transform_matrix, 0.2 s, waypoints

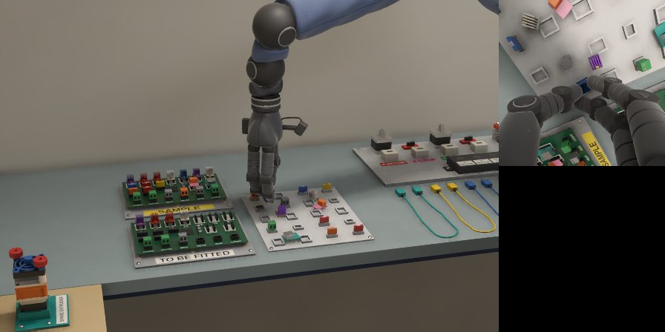R 812 -143 47, -2 3 -100, -25 97 3, 0, tips 0 -11 175, 15 16 178, -15 -1 173. Base. Camera 6 1234 774, 48 -78 -39, -85 -52 -1
matrix: -0.968 -0.252 -0.019 0.812 -0.252 0.967 0.029 -0.143 0.011 0.033 -0.999 0.047; gripper: 0.000; thumb: 0.000 -0.011 0.175; index: 0.015 0.016 0.178; middle: -0.015 -0.001 0.173
base: 0.000 0.000 0.000

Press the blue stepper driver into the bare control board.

matrix: -0.936 -0.351 -0.023 0.814 -0.352 0.936 0.028 -0.139 0.012 0.035 -0.999 0.068; thumb: 0.000 0.018 0.158; index: 0.015 -0.013 0.164; middle: -0.015 -0.014 0.165
